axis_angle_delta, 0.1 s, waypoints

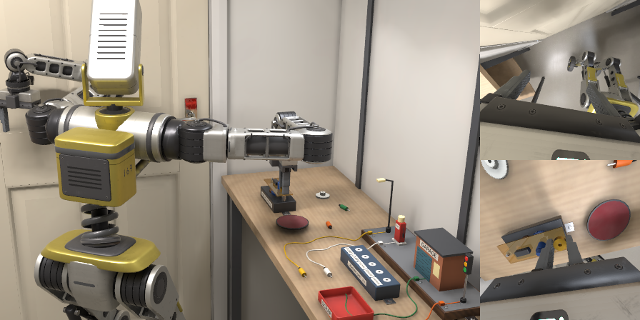R 390 -366 74, 0 0 -100, -87 -49 0, 24. L 169 384 245, 0 0 -100, 0 -100 0, 110. Base. Camera -1456 -842 846, 89 30 -34, 32 -95 1

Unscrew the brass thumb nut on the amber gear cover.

right position: 0.0 0.0 0.1; rotation: 0.00 0.00 1.00 51.4; gripper: 0.0
left position: -0.1 0.0 0.0
base: 0.1 0.0 0.0
